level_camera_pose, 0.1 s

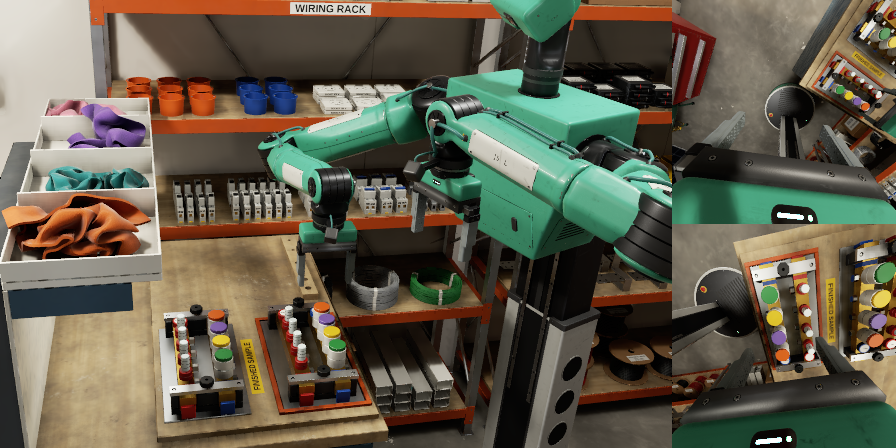R 24 804 1426, -1 100 -1, -97 -1 -23, 90. L 209 574 1171, 0 100 0, -56 0 83, 110. Base. Camera 1039, 3 43 90, 100 -6 0
R506701606499600499403499477090 L552643543500600500444500583110 B500500500

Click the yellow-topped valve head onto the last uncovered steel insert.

done
